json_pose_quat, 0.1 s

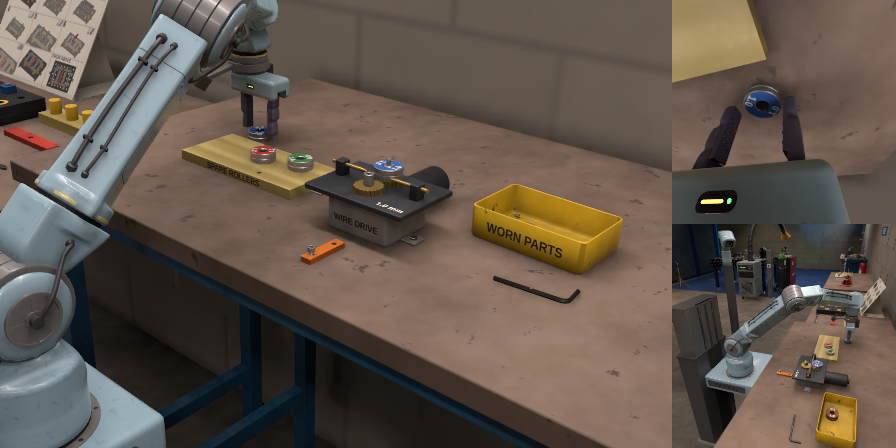R 625 204 28, 1 1 -100, 0 100 1, 49. Camera -307 -804 478, 68 59 -43, 66 -75 2
{"arm": {"position": [0.625, 0.204, 0.028], "rotation": [0.003, 0.000, 1.000, 0.003], "gripper": 0.049}}

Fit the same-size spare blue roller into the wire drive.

{"arm": {"position": [0.625, 0.203, 0.018], "rotation": [0.004, 0.000, 1.000, 0.003]}}
